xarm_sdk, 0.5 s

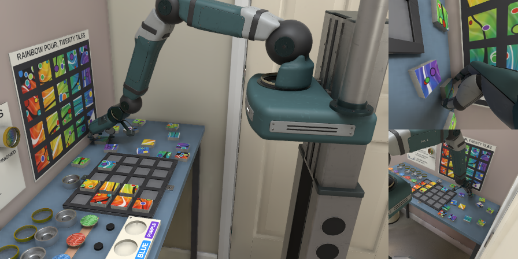R 667 -241 17, 18 -56 -81, 95 30 0, 29, tips 15 16 124, 15 77 125, 7 44 74. Base. Camera 227 899 593, 7 -91 -41, -100 -9 2
arm.set_servo_cartesian([667.2, -241.3, 17.4, 180.0, 35.9, 107.6])
arm.set_gripper_position(259)
arm.move_thumb(14.8, 16.1, 124.2)
arm.move_index(15.2, 77.1, 125.2)
arm.move_middle(6.6, 43.6, 73.6)
base.move(0.0, 0.0, 0.0)

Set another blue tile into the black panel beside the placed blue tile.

arm.set_servo_cartesian([661.7, -241.0, 17.1, 179.9, 26.1, 99.4])
arm.set_gripper_position(99)
arm.move_thumb(16.2, 28.3, 123.2)
arm.move_index(16.4, 65.2, 124.1)
arm.move_middle(6.6, 43.6, 68.2)
base.move(0.2, 0.0, 0.0)
